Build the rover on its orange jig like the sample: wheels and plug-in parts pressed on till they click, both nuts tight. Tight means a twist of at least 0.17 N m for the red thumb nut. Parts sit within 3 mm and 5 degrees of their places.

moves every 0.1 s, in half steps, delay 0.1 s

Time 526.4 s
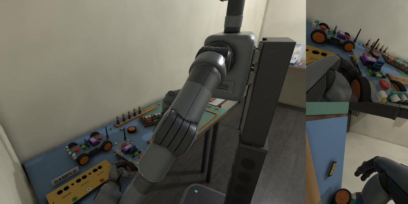C525 R510638438436544437571502429074t517501624i528592625m506592624r487540567e599592521 L470646390560546565575497434052t513491623i526423624m506423623r486457556e513558334

L514506518i499513498m500512498
Lt505470496m500511498
Lt505472496i499511498m500510498
L515506521499504494500t505473497i499511499
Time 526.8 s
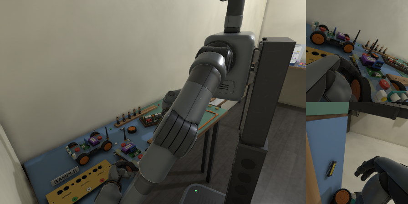C525 R510638439436544437571502429074t517501624i528592625m506592624r487540567e599592521 L470646390560546566575498434052t513491623i526423624m506423624r486457556e513559334

L515508521495506490500t505474497m500509498
L514508523494506487500i499510499
L516508524496506488500t505473497i499511499
L517506522498502499500t505471497m500509499
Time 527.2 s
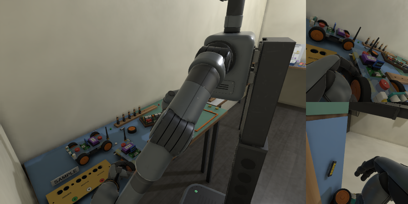C525 R510638439436544437571502429074t517501624i528592625m506592624r487540567e599592521 L470646390564544562572491431052t513492623i526423624m506423623r486457556e512558336

L518504521502500508500t505469496i499512499m500510499
L519504519505500510500t505467495i499513498m500511498
L519506519509498508500t505468495
L519506519510498504500t505469496i499512498m500510498
